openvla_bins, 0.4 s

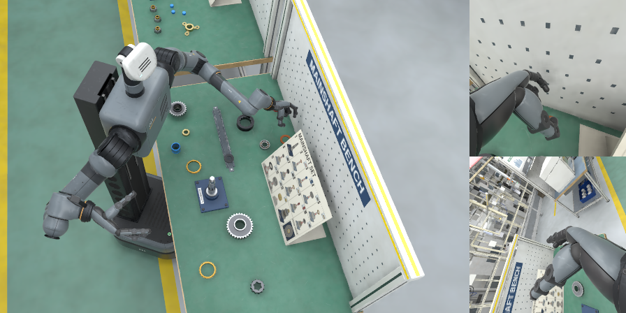R -287 171 1352, 89 -34 29, 37 93 -5, 96, tips 17 -13 122, 29 106 123, 6 107 125, -18 107 121. L 252 -167 2115, 35 77 54, -64 62 -46, 37, tips 17 -10 115, 27 -83 116, 6 -44 75, -13 -40 67. Base. Camera 1922, 6 -48 -87

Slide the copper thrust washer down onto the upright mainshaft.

128 128 128 128 128 128 255 128 128 128 128 128 128 128 128 128 128 128 128 116 151 193 133 121 123 101 128 128 128 128 128 128 128 128 128 128 128 128 128 128 128
